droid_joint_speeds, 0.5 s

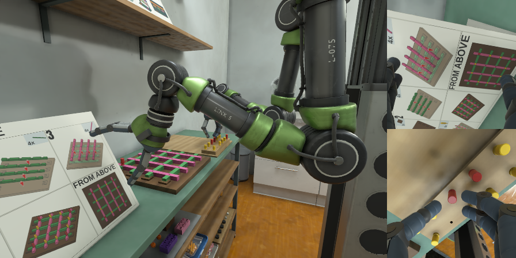R joints 31 0 111 40 -101 111, 446 -358 78, -1 0 -100, -65 -76 0, 26, tips 0 -22 145, 12 21 146, -12 21 147. L joints 12 -15 135 0 -104 0, 471 301 167, 81 17 -56, -55 -12 -83, 126, tips 0 75 145, 12 -74 147, -12 -74 147. Torso joints 663. Base. Camera 100 659 336, 40 -89 -21, -91 -41 0

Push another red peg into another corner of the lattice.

[0.00, -0.02, -0.05, -0.01, 0.06, -0.04, 0.85, 0.000, 0.010, 0.000, 0.000, -0.008, 0.000, 0.000, -0.011, 0.001, 0.00, 0.00, 0.00, 0.00, 0.00, 0.00, 0.00, 0.000, 0.000, 0.000, 0.000, 0.000, 0.000, 0.000, 0.000, 0.000, 0.000, 0.000, 0.000, 0.000]
